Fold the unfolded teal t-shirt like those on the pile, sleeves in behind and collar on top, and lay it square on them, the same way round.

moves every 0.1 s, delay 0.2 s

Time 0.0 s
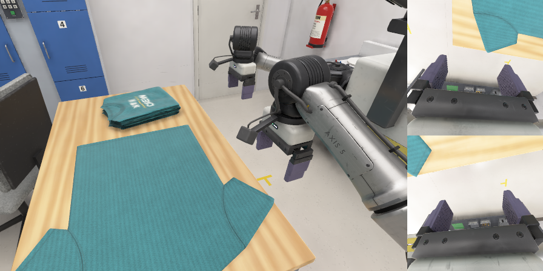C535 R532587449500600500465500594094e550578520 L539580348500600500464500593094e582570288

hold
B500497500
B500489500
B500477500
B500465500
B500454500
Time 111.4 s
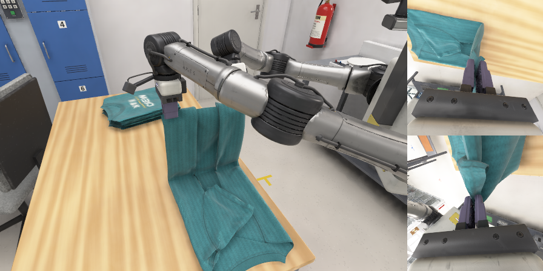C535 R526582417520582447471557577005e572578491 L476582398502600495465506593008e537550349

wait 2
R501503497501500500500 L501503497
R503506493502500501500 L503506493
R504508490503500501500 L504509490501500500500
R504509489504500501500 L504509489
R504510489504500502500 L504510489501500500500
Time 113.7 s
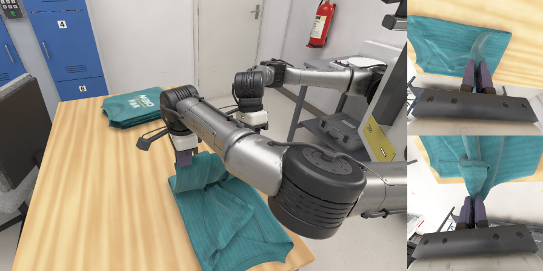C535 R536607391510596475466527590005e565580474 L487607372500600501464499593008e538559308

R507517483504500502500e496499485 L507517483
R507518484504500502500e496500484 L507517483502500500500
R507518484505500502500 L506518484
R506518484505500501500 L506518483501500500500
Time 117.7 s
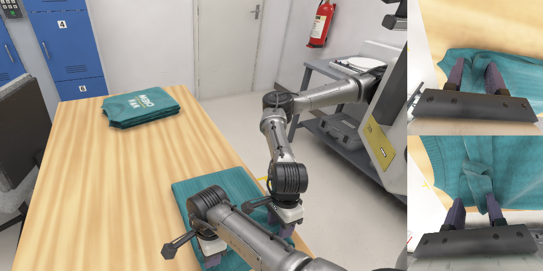C535 R553645350505599487465514593041e564596436 L504645331502600494465507593042e554576274

R502500494494500498500 L502500494493500497500e495493507
R502500492495500498500e501503501 L503500493494500498500e498497503
R503500491496500498500e501501498 L504500491495500498500
R504500488496500498500 L505500489496500499500
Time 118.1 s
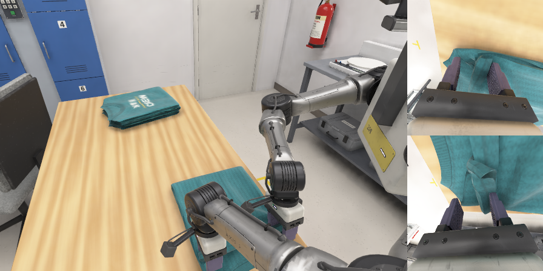C535 R554645347508598479465522591050e565599437 L504645329506599484465517592052e552574277

R505501487496500499500 L505501487497500499500
R505500487497500499500 L505500487498500499500
R505500487498500499500 L506500487498500499500
R504500486498500499500 L506500487
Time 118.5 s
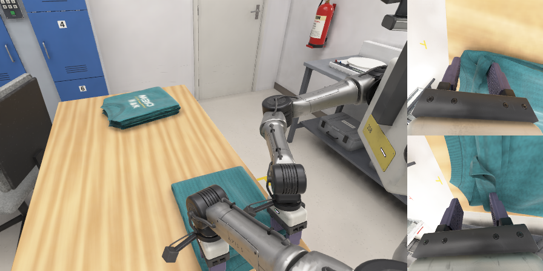C535 R556645342510596475466527590050e565600434 L506645324508598480465522591052e554574275

R505500485497500499500 L506501486
R505500486 L506501486499500500500
R505500487498500500500 L506501487
R504499490498500500500 L504500491
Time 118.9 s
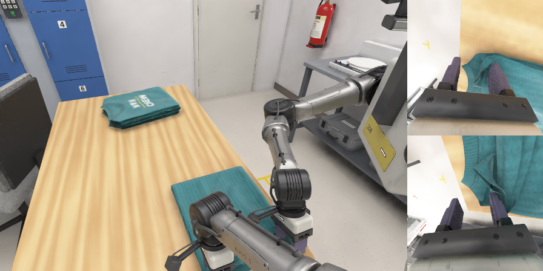C535 R557645337511595472466530589050e566601430 L509645318508597478465523591052e557574271

R502498494 L502499493
R501494496499500499500 L501495496
R501490497 L501490497501500500500
R501487498 L501486498502500500500
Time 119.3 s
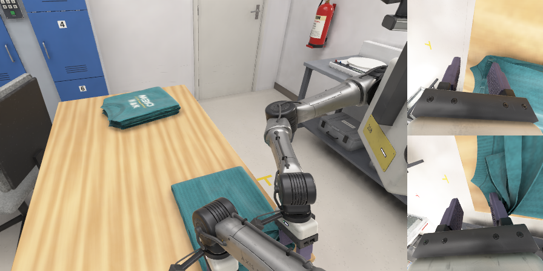C535 R559644334512595470466532588050e567602428 L510644315508597478465523591052e559574268

R500485499 L500483499502500501500
R500484500501500501500 L500483501502500501500
R499484502503500501500 L499485502503500501500
R499485505504500501500 L498486505503500501500
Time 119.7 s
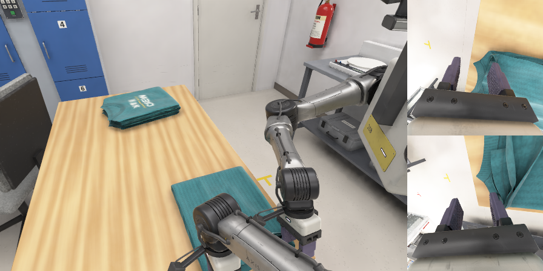C535 R559638333512595470466532588050e566599427 L510638315507598481465521592052e562573266

R497486508504500502500 L498485508503500501500
R496486511504500502500 L497486511503500501500e497491504
R495486514504500501500e496485507 L496486513503500501500e496492505
R495486515504500501500 L495486515503500501500
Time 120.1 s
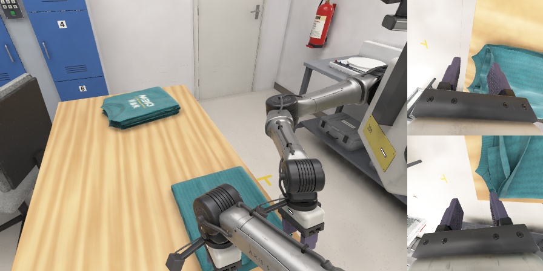C535 R558632336509596475466526590050e565594428 L509632318506599485465516592052e562570266

R495486515504500502500 L496486516503500501500
R495488515503500501500 L496487516503500501500
R495488515503500501500 L496488516
R495488515503500501500 L495489515502500501500
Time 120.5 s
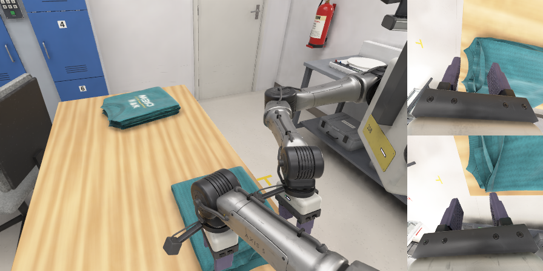C535 R556626342507598480465521591050e564588432 L508626324504599489465511593052e560568269

R495489514503500501500 L495490514502500501500
R496494509 L497493509
hold
hold
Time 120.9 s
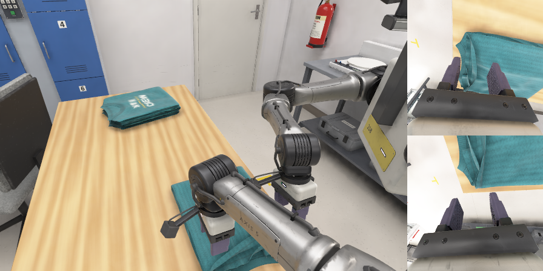C535 R554622348506598484465517592050e563585435 L506622329503600492465509593052e557567271

hold
hold
R498500508 L501501504501500500497
R496500515501500500500 L503501508
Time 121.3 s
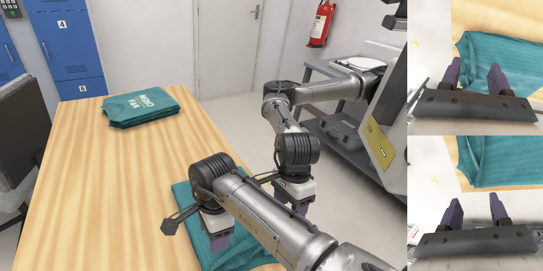C535 R554622347506598484465517592050e563585435 L506622329503600492465509593052e557567272

R494500520502500501500 L504501512501500500500
R494500521 L504501512501500501500
R494500522501500500500 L504502511501500501494
R494500522502500500500 L504503512502500500489
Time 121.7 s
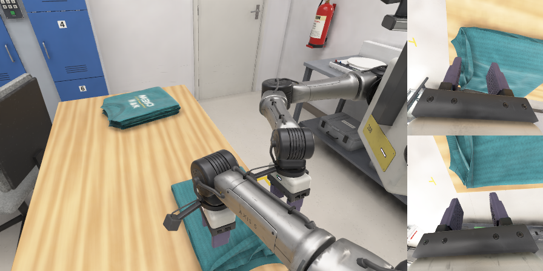C535 R552622355505599485465515592050e562585441 L507622334502600493465507593049e556567273

R493500523 L505504513502500500500
R492501525502500501500 L505504513502500501496
R492501526502500501500 L506505513e496498505
R491501526502500501500 L506506513502500500494
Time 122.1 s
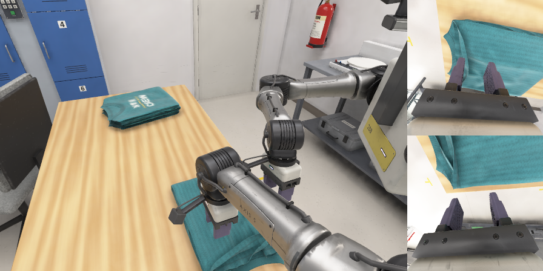C535 R549622364505599488465513593050e562585450 L509624339502600496465505593034e555568274

R491501527502500501500 L507507513502500500500
R490502528502500500500 L507508512502500501495
R490501528503500500500e502494521 L508509512
R490501528503500501500 L509510511502500501496
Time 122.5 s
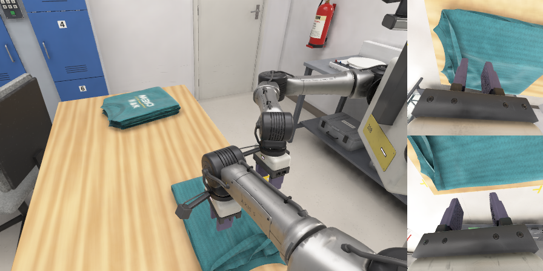C535 R545623376504599490465510593050e562585459 L512627344501600498464502593023e553568276

R489502529503500501500 L510510510e498502502
R489503530502500501497 L511511509501500500496e498499502
R488507530503500501497 L513516509
R488510530503500501500 L514520509501500500497
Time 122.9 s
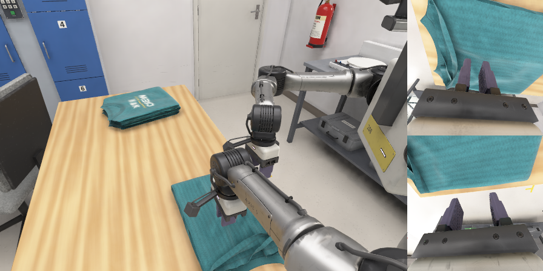C535 R541624388502600494464507593050e564583468 L516631348500600500464500593015e552569277

R488511529503500501500 L514520508
R488512527503500501500 L512520506500500500500
R488512525503500501500 L508518502
R489512522502500501500 L505514498
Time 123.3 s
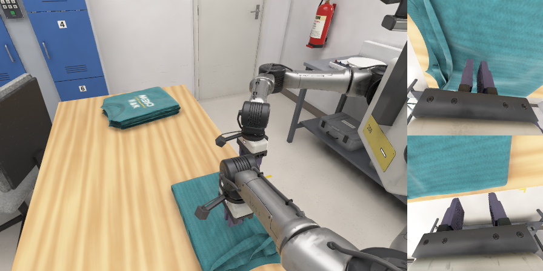C535 R536628400501600498464502593047e566584476 L521639351500600500464500593012e551572278

R491511519 L505511491
R493510515 L506509486500500500503
R494508510 L507507483
R496507505 L507505483
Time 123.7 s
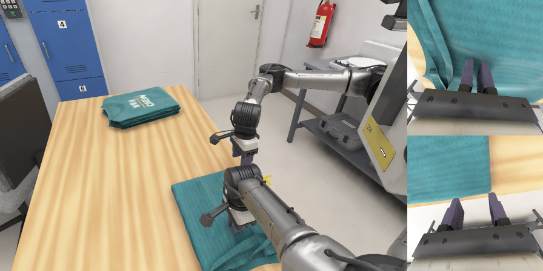C535 R532633408500600500464500593047e568586481 L524644349500600500464500593012e553575276

R497505503 L506504483500500500495
R498503502 L506504483
R499502502 L506503483
R499502502 L506502483
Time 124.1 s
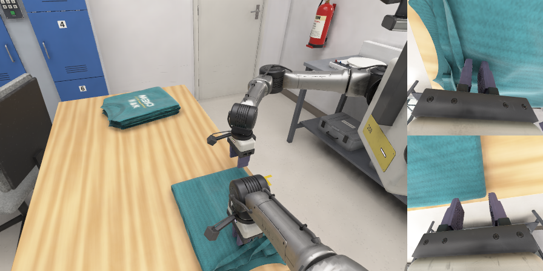C535 R530635410500600500464500593047e568587482 L526646342500600500464500593015e558576270

R499503501 L506502483
R499502501 L506502483
R499502501 L506501484
L506501485e513499489
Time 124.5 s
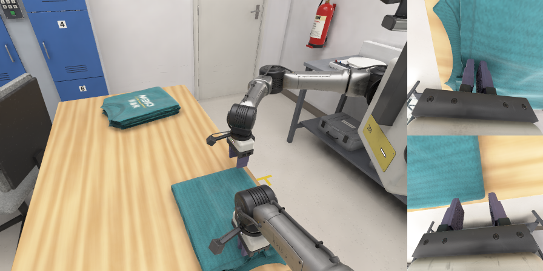C535 R530636410500600500464500593047e568588482 L529647335500600500464500593009e564577264

R499502501 L505501487e511499491
L503500490500500500505e509498493
L502499493
R500500500 L501496495500500500503
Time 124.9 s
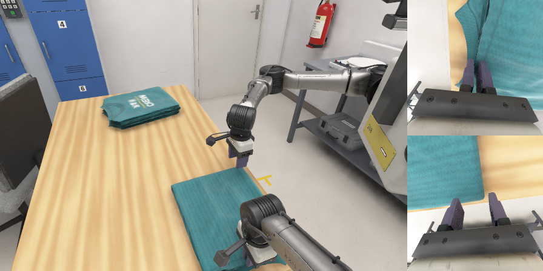C535 R530637411500600500464500593047e569588482 L531648329500600500465500593009e568577260

R500501500 L500493496
L499490497
L498489497
L498488498
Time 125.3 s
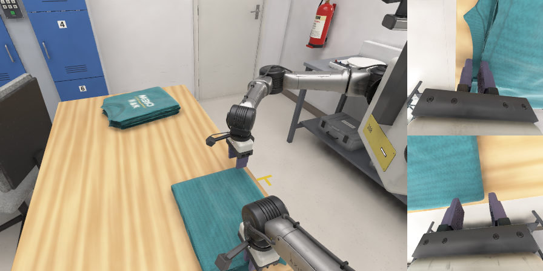C535 R530637411500600500464500593047e569588482 L531645327500600500465500593014e570576259

L498489498
R500501500 L497488499500500499506
L493487504
L488485510500500500510
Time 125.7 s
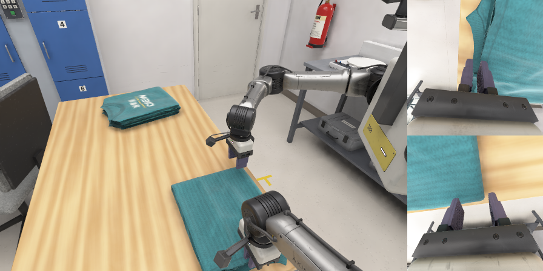C535 R530637411500600500464500593047e569588482 L530640326500600500465500593012e571575258

L483484514
L481483516500500500506
L479482519
L478483521500500500506e479489520
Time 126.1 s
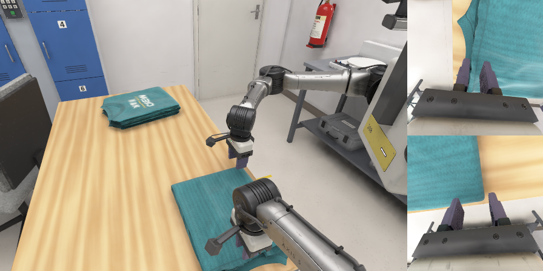C535 R530637411500600500464500593047e569588482 L524634331500600500465500593028e566573263

L477486523e478488523
L476490525500500500503
L476494528
L475498530
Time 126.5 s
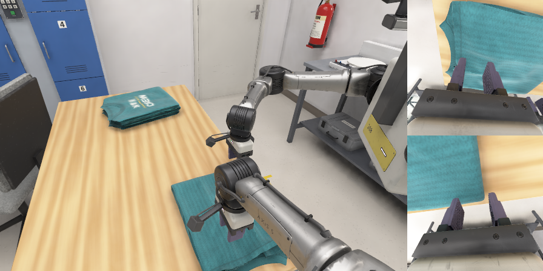C535 R530637410500600500464500593047e569589482 L515628341500600500464500593037e557568272

L474501533
L473502535500500501504
L473503536
L474503536500500501503e479498540
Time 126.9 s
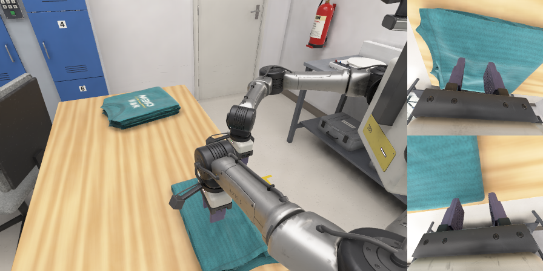C535 R530637410500600500464500593047e569589482 L504627354500600500465500593041e546568286

L475503536
L476503536
R500500500 L478505535
L480505533
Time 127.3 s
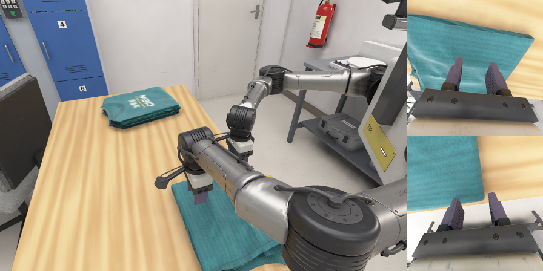C535 R529637411500600500464500593047e569588482 L493629369500600500465500593044e538568302

L482506530
L484508528
L486511526
L487513523500500500500
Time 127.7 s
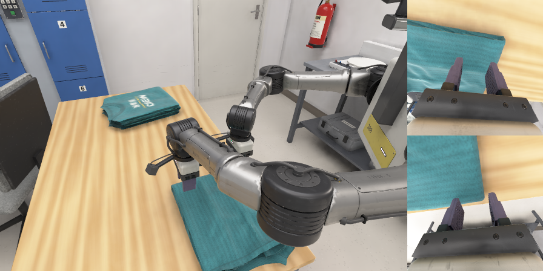C535 R530637411500600500464500593047e569588482 L485631382500600500464500593044e534571318

L489513521
L491512518
L495507511
hold
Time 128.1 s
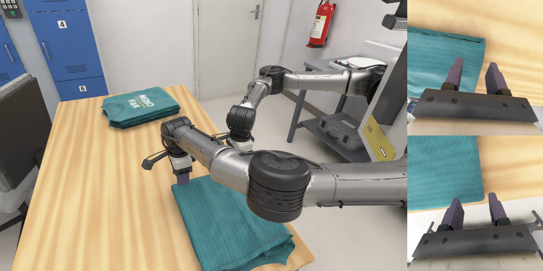C535 R530637411500600500464500593047e569588482 L481637391500600500464500593044e532576329

hold
hold
R499501500499500500500 L499500500499500500503
R499502500497500499500 L499501500498500499500
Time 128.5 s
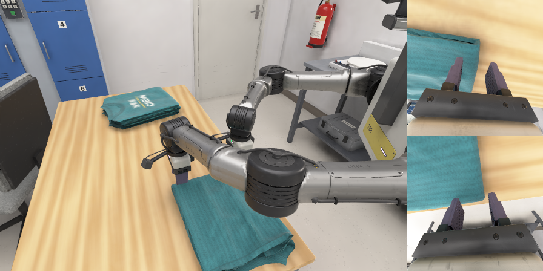C535 R530637410500600500464500593047e569588482 L480637392500600500464500593044e532576330

R498503500496500498500 L500503499496500498500
R498504500496500498500 L500504498495500498500
R498505500495500498500e501503502 L500505498495500498500e500498510
R499506499494500498500e503506505 L500506498495500498500
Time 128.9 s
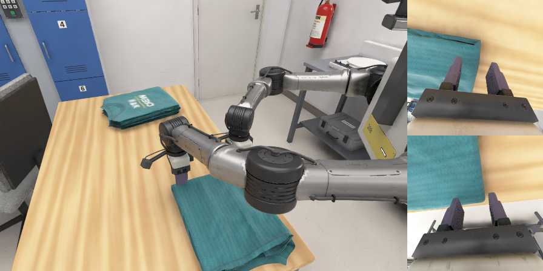C535 R529638410502600495464505593047e569590483 L480638391502600495465505593047e532577333

R499507499494500498500e503509504 L500507498494500498500
R499508499494500498500 L501509498494500498500
R499509499494500498500 L501509499494500498500
R500509499494500498500 L500509498494500498500
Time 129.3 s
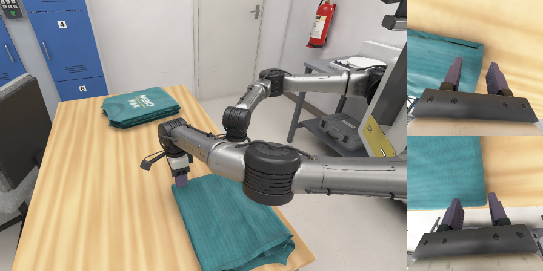C535 R528641410505599487465514592047e570593484 L480641391505599487465514593047e532578338

R500510499495500498500 L500510498495500498500
R500510499496500499500 L501510498496500499500
R500511498497500499500 L501511499496500499500
R501511498497500499500 L500510499497500499500
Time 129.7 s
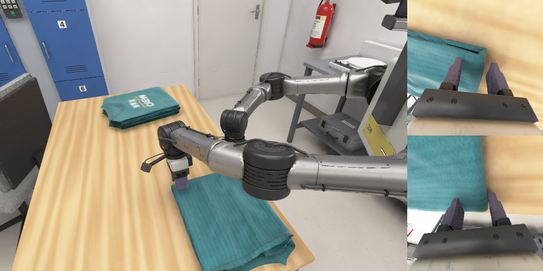C535 R528645410508598480465522591047e572598485 L480645390508598480465521591047e532580342

R501510499497500499500 L500510499497500499500
R501508499 L500508499
R500505499 L501506499
hold
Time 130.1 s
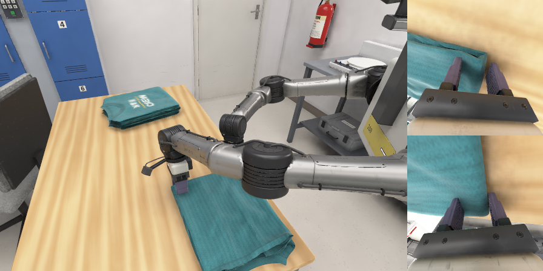C535 R529649409509597476465525590047e573601486 L480649390509597476466525590047e533583346

hold
hold
hold
hold
R500500500499500500496 L500500500500500500497
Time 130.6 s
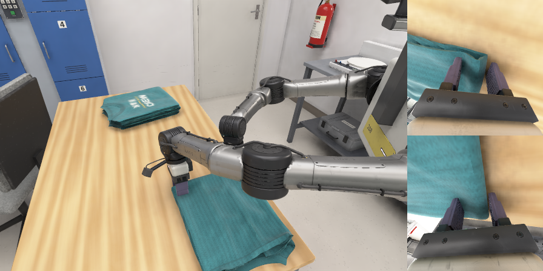C535 R528650409509597476465525590047e573601485 L480650389509597476466525590047e533583345

hold
hold
hold
R500500500500500500496 L500500500500500500497
hold
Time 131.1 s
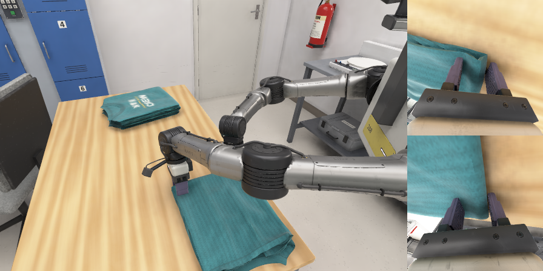C535 R528650409509597475465526590043e573602486 L480650389509597476466525590044e533583345

L500500500500500500497
hold
hold
hold
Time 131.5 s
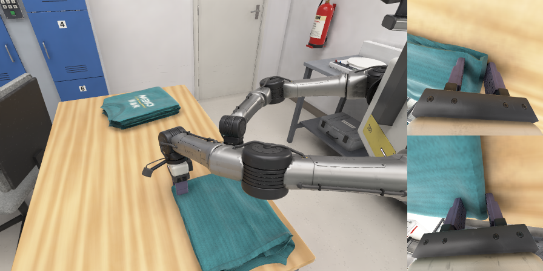C535 R528650409509597475465526590040e573602486 L480650389509597476466525590038e533583345

R500500500500500500497 L500500500500500500497
L500500500500500500496
hold
hold
hold
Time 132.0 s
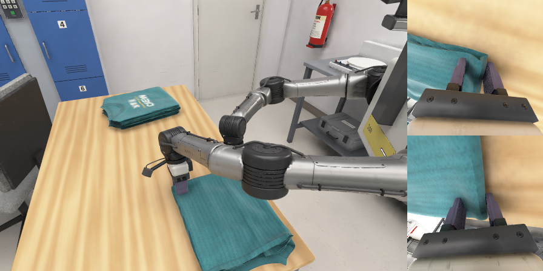C535 R528650409509597475465526590040e573602486 L480650389509597476466526590034e533583345

hold
R500500500500500500496 L500500501500500500497
L500500501500500500496
hold
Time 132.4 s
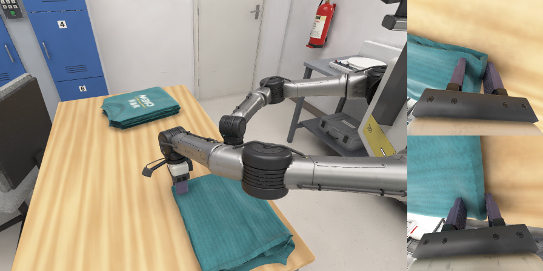C535 R528650409509597475465526590033e573601486 L480650389509597476465526590032e533583345

L500501500500500500503
R500500500500500500496 L500501500500500500497
hold
hold
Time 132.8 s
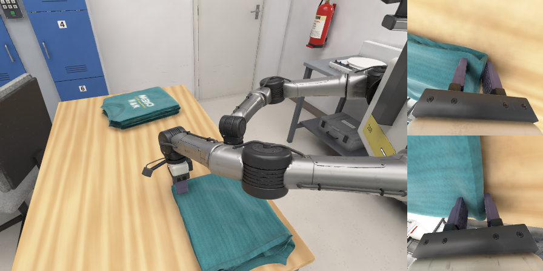C535 R528650409509597475465526590029e573601486 L480650389509597476466526590031e533584346

hold
hold
hold
R500501500500500500496 L500500500500500500497
hold
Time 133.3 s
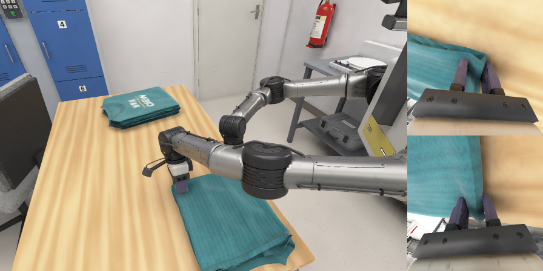C535 R528650409509597475465526590029e573601486 L480650389509597476466526590028e533584346

hold
hold
hold
hold
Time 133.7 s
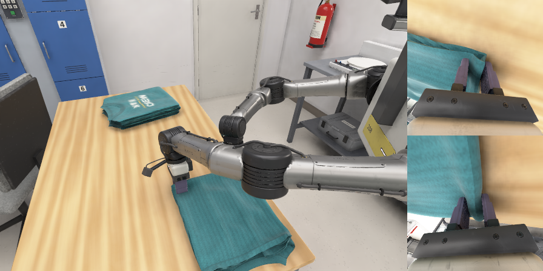C535 R528650409509597475465526590025e573602486 L480650389509597476466526590025e533583346

R501500500500500500496 L500501500500500500497
hold
hold
hold
hold
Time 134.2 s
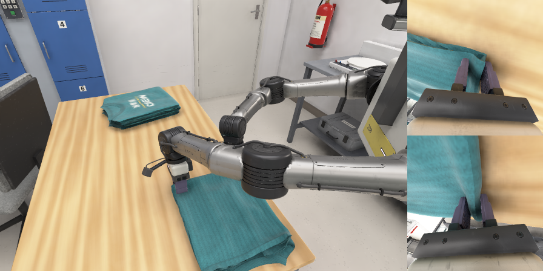C535 R529650409509597475465526590022e573602486 L480650389509597476466526590023e533584346

hold
R500501500501500500496 L500501500500500500495
hold
R500500499500500500500
hold
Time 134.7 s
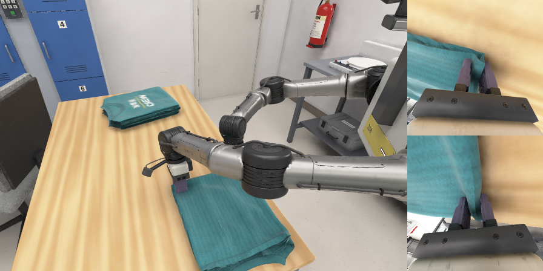C535 R528650409509597476465526590022e573601485 L480650390509597476466526590019e533584346

hold
hold
R501501500500500500496 L500501499500500500496
hold
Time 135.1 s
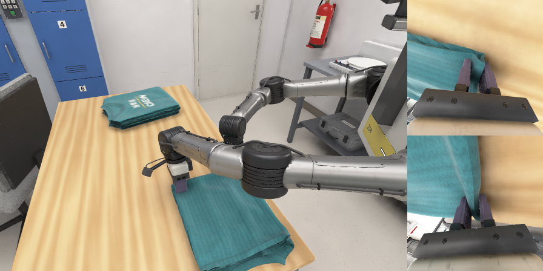C535 R528650409509597476465526590018e573601485 L480650390509597476466526590019e533584346

hold
hold
R500500500500500500496 L501501499500500500495
hold
